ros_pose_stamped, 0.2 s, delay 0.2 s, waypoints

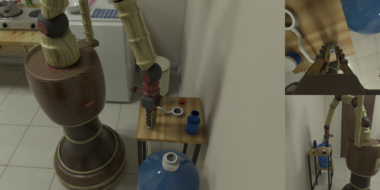R 503 146 41, -1 0 -100, 41 -91 0, 17. Base. Camera 1001 -329 853, -55 48 -69, 66 75 -1
pose: {position: {x: 0.5026, y: 0.1455, z: 0.0408}, orientation: {x: 0.977, y: 0.211, z: -0.004, w: 0.001}}
gripper: {position: 0.0166}
base: {forward: 0.0000, left: 0.0000, turn_left: 0.000}

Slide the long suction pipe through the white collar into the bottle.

pose: {position: {x: 0.5023, y: 0.1449, z: 0.0863}, orientation: {x: 0.979, y: 0.205, z: -0.002, w: 0.000}}
gripper: {position: 0.0116}
base: {forward: 0.0007, left: 0.0002, turn_left: 0.000}
